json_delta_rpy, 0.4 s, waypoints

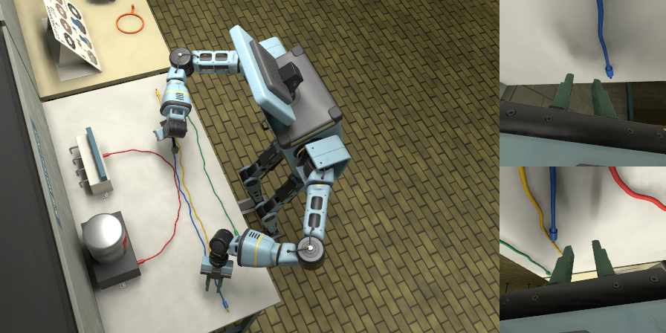R 494 -241 66, 12 -54 -83, 98 18 2, 30. L 540 468 71, 30 49 -82, -86 51 -1, 30. Base. Camera 773 802 1725, -30 -40 -87, -91 40 13

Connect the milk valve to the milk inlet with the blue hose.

{"right": {"position": {"x": -46.7, "y": -2.2, "z": -7.6}, "rotation": {"roll": 0.2, "pitch": 1.0, "yaw": -16.5}}, "left": {"position": {"x": -36.3, "y": 37.7, "z": -6.8}, "rotation": {"roll": 0.3, "pitch": -0.1, "yaw": 11.8}}}
